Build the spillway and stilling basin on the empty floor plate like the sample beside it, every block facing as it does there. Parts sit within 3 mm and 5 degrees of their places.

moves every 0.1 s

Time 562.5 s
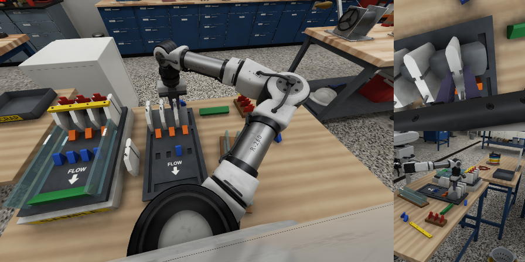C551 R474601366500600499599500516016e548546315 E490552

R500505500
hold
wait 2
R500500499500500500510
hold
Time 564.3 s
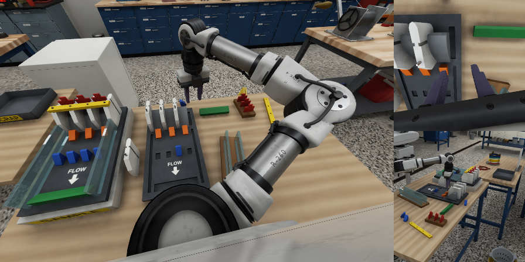C551 R499586362500600500591500541042e560544302 E490552

R564501491500474499500
R563500491500472500500e527505460
R564500491500471500500e523499458
R564499491500471499500e518495459
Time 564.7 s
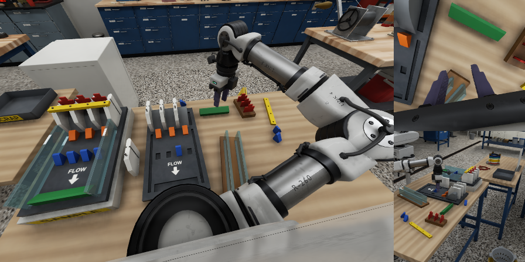C551 R526586358500600500566500575042e572547285 E490552

R564500491500470499500e516502463
R564500491500469499500e512498465
R564500491500470499500e510500468
R564500491500471499500e508503473
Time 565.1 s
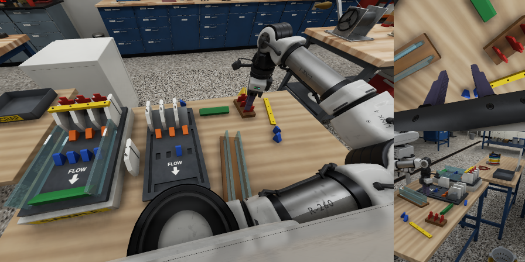C551 R554586353500600500528500596042e578547270 E490552

R564501491500472500500e505498476
R564500491500473500500e503497480
R564501490500476499500
R563504491500478499500
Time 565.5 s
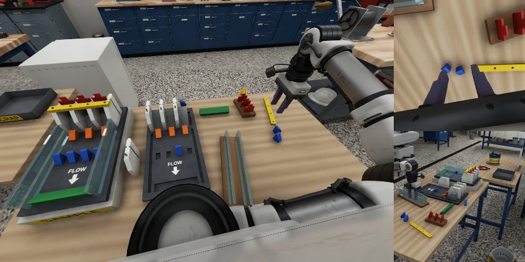C551 R582587349500600500491500600042e580548261 E490552

R553515493500482499500
R534532495500488499500
R516541498500494499500
R506540500
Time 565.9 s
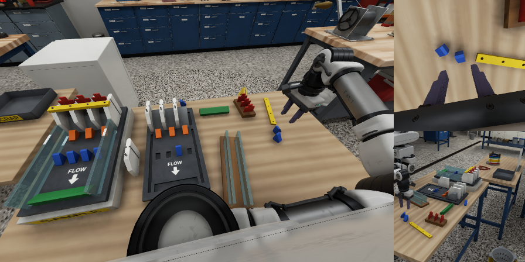C551 R595600347500600500476500597042e582555259 E490552

R501532501
R499522500500500500500
R499512500
R499505500
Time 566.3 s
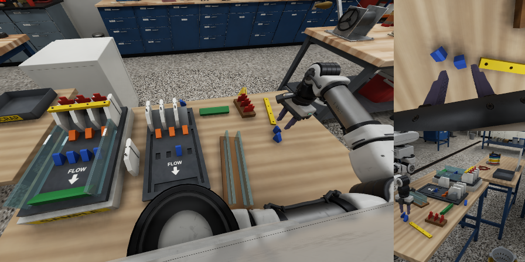C551 R595608347500600500475500597042e583560258 E490552

hold
hold
hold
R499509501500499500500
R498518501500498500500
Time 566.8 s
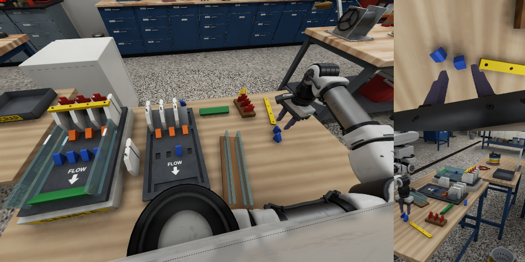C551 R595610347500600500475500597042e583561258 E490552

R499523501
R500522500
R500518500
R500513500
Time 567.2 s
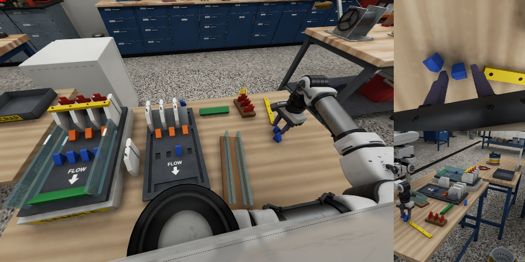C551 R594619347500600500474500596042e583566258 E490552

R500507500
R500502500
hold
R500500500500500500460
R500500500500500500460
R500500500500500500460
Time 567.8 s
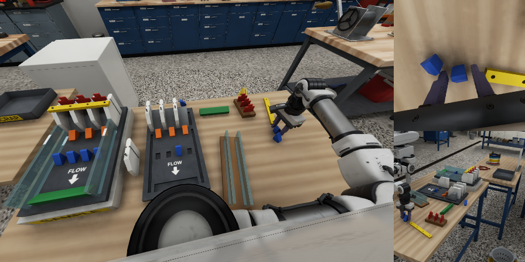C551 R594621347500600500474500597042e584567258 E490552

hold
R500500500500500500468
hold
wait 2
R500497500
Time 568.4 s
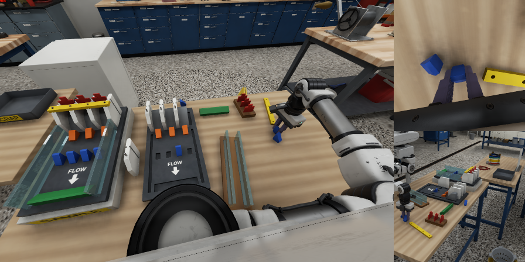C551 R594621347500600500474500597021e584567258 E490552

R500491500
R500487500
R500487500
R500491500
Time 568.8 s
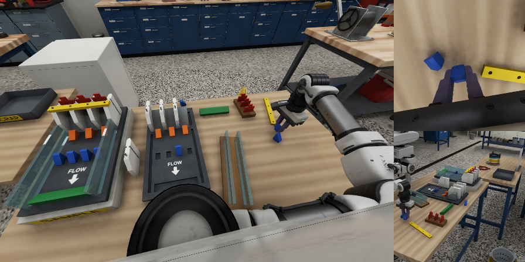C551 R594616347500600500474500597021e583564258 E490552

R500496500
R500499500
hold
hold
R497486499500503500500
